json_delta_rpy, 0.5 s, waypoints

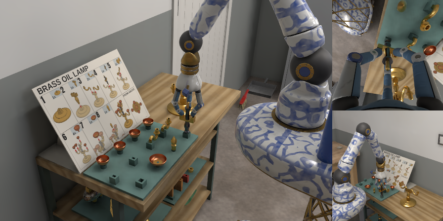R 418 61 122, 0 -1 -100, 100 -6 0, 28, tips 0 -22 147, 19 11 147, -19 11 146. Base. Camera -131 945 712, 51 -70 -49, -80 -59 1

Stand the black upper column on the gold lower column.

{"arm": {"position": {"x": 0.0, "y": 0.0, "z": 0.1}, "grip": 0.13, "thumb": {"thumb_x": 0.0, "thumb_y": 5.0, "thumb_z": 0.0}, "index": {"index_x": -5.2, "index_y": -3.1, "index_z": 0.1}, "middle": {"middle_x": 4.0, "middle_y": -2.0, "middle_z": 0.0}}, "base": {"forward": 0.1, "left": 0.0, "turn_left": 0.0}}
